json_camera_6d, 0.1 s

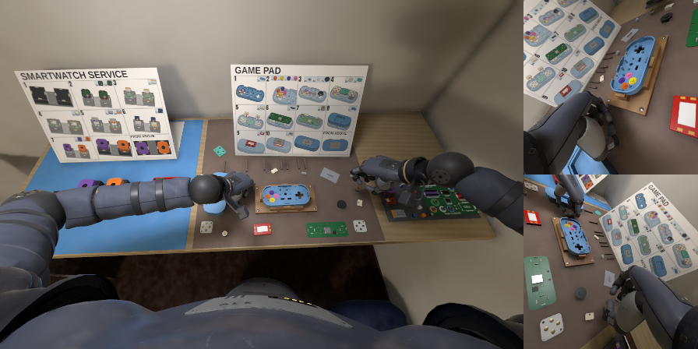R 297 36 640, 0 53 85, -67 -63 39, 1, tips 17 35 106, 18 59 108, 6 43 74, -10 41 66, -21 39 59. L -59 76 716, 0 53 85, -61 67 -42, 0, tips 18 -35 106, 19 -57 108, 7 -44 69, -10 -40 61, -21 -40 55. Base. Head 4 58. Camera 651, 0 -53 -85
{"right": {"position": [0.297, 0.036, 0.640], "rotation": [-0.741, 0.572, -0.353, -0.672, -0.630, 0.390], "gripper": 0.001, "thumb": [0.017, 0.035, 0.106], "index": [0.018, 0.059, 0.108], "middle": [0.006, 0.043, 0.074], "ring": [-0.010, 0.041, 0.066], "little": [-0.021, 0.039, 0.059]}, "left": {"position": [-0.059, 0.076, 0.716], "rotation": [0.789, 0.523, -0.322, -0.614, 0.669, -0.418], "gripper": 0.000, "thumb": [0.018, -0.035, 0.106], "index": [0.019, -0.057, 0.108], "middle": [0.007, -0.044, 0.069], "ring": [-0.010, -0.040, 0.061], "little": [-0.021, -0.040, 0.055]}, "base": [0.000, 0.000, 0.000], "head": [0.070, 1.013]}

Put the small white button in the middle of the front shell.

{"right": {"position": [0.297, 0.036, 0.640], "rotation": [-0.741, 0.572, -0.353, -0.672, -0.630, 0.390], "gripper": 0.001, "thumb": [0.017, 0.035, 0.106], "index": [0.018, 0.059, 0.108], "middle": [0.006, 0.043, 0.073], "ring": [-0.010, 0.041, 0.066], "little": [-0.022, 0.039, 0.059]}, "left": {"position": [-0.059, 0.065, 0.698], "rotation": [0.789, 0.523, -0.322, -0.614, 0.669, -0.418], "gripper": 0.000, "thumb": [0.018, -0.038, 0.105], "index": [0.019, -0.055, 0.107], "middle": [0.007, -0.044, 0.069], "ring": [-0.010, -0.041, 0.060], "little": [-0.021, -0.040, 0.055]}, "base": [0.000, 0.000, 0.000], "head": [0.070, 1.013]}
